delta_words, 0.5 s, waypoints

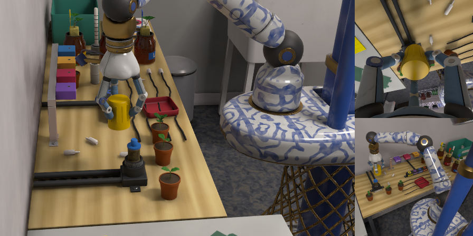R -105 586 1165, 1 100 -1, 66 0 75, 45, tips 0 -30 146, 29 17 146, -24 15 145. Camera 761, 2 46 89, 100 -5 0

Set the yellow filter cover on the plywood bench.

R left 53 down 73 away 40 cw 18 close 15t500530486i462477476m533481480
